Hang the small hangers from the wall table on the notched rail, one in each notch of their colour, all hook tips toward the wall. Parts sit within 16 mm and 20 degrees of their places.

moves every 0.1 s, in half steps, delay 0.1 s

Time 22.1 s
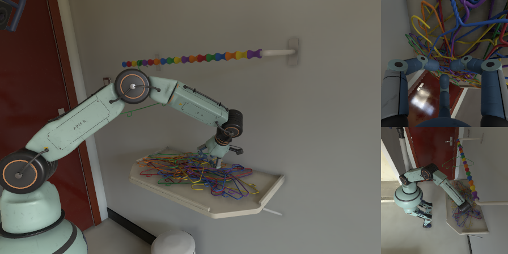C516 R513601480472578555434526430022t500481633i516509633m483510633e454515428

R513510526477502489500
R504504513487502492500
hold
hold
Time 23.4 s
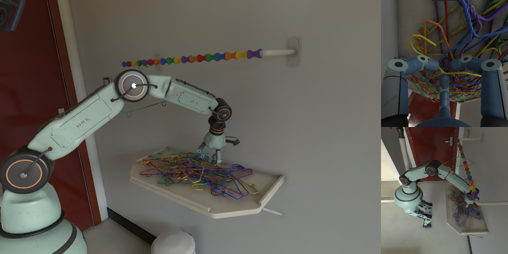C516 R515606488487596525434510425022t500481633i516509633m483510633e449516441

R499520510477500491500
R499512506483500492500
R499508504489500494500
R500506502494500497500
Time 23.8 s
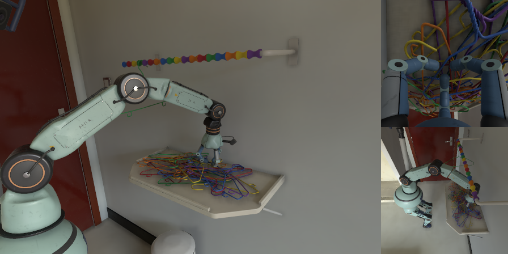C516 R515611490493599508434502425022t500481633i516509633m483510633e448518447

hold
hold
hold
Rt500506500i496498500m504498500
hold
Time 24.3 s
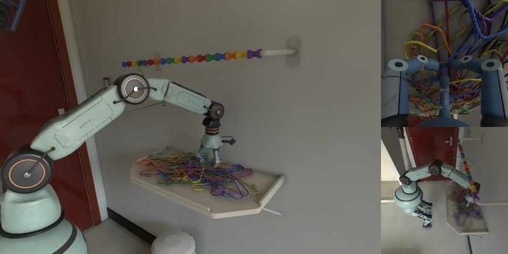C516 R515611490494600506434501425022t500481633i516509633m483510633e447519448

Rt500505500i496497500m504498500
Rt500504500i496497500m504497500
Rt500504500i496497500m504497500
Rt500504500i495498500m504497500
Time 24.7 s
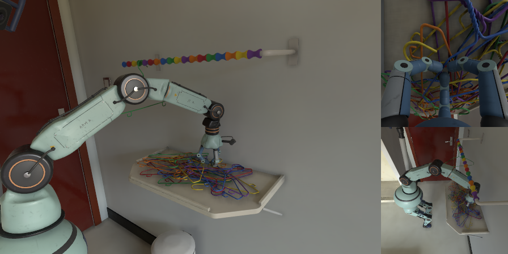C516 R515611490494600506434501425010t500488633i511506633m488507633e447519448

Rt500505500i495498500m505498500
Rt500500499i495497500m505498500
Rt500499499i495497499m505497499
Rt500504497i496496496m504497496
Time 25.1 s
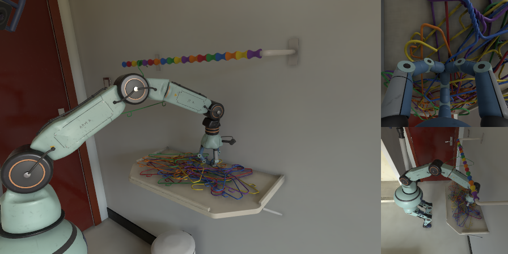C516 R515611490494600506434501425002t500490633i507505634m492505634e447519448

Rt500506497i495497495m505497495
Rt500507496i494497494m506497494
R500498500t500507496i494495494m506496494
R500496500i493495494m507495494
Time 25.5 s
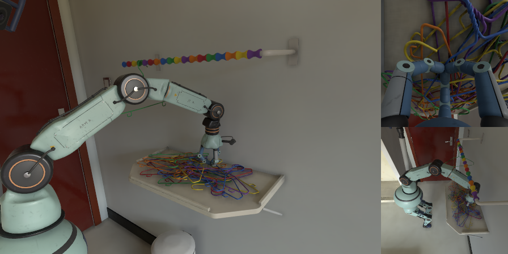C516 R515611490494600506434501425002t500491633i506505633m493505633e447519448

R500490500t500507496i492494493m508494493
R500486500500498498500
R498480500t500508495i491493492m509493492
R498474500502498498500
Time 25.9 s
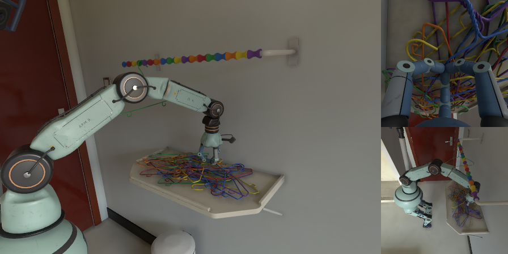C516 R515609490495600506435501424002t500491633i506505633m493505633e447518448

R497462496503498496500t500509494i490492490m510493491
R491452489501498496500t500510494i489492490m511492490
R482434481501498496500
R471418472501496494500t500510493i488491488m512491489
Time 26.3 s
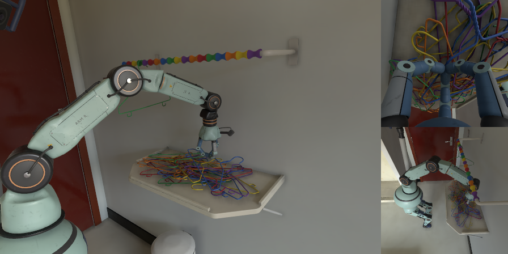C516 R514600489497600507436504423001t500492632i506506633m494506633e444512446

R465412461503494492500
R463416447507492493500t500511492i487490487m513490488
R465426433509488491500
R466440419513484490500t500512491i486489485m514490486
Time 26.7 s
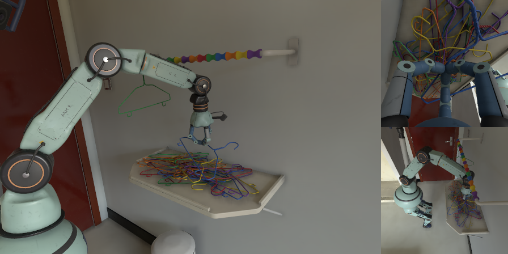C516 R506581479503599512440511421001t500492632i506506633m494506633e432495438

R463450414516482488500
R455458417514478488500t500513490i485488484m515489485
R446464422512472485500
R439468429512470485500t500514490i484488483m516488484
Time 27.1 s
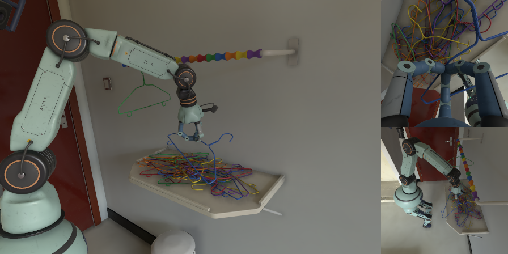C516 R497571461511597524455526414000t500492632i505506633m494506633e415481425

R435468429510466485500t500514489i483487482m517488483
R439470429506466487500
R447474430502466486500t500515488i482487480m518488481
R456478438498468488500
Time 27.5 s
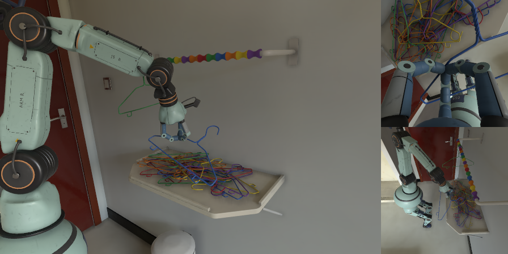C516 R484564446515593533481536409000t500492632i505506633m494506633e396474417

R468484449497474490500t500516487i481486479m519487480
R481490461497482494500
R491494477496488497500i481485478m520486479
R497498490
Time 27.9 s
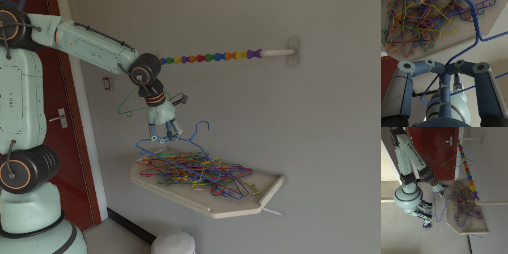C516 R477561435516592535499535406000t500492632i505506633m494506633e387472416

R500500498498498500500
hold
R500500502
R501500496498498500500t500513490i484488483m516489484
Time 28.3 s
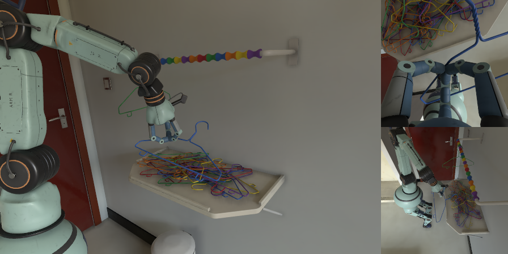C516 R477561435516593534501534406000t500492632i505506633m494506633e386472416

R500500486496494497500t500510493i488490488m512491489
R499500476492488497500t500508495i491491491m509492492
R499498466489482494500t500507496i493493493m507494493
R498498453485478492500t500506496i495494494m506494494
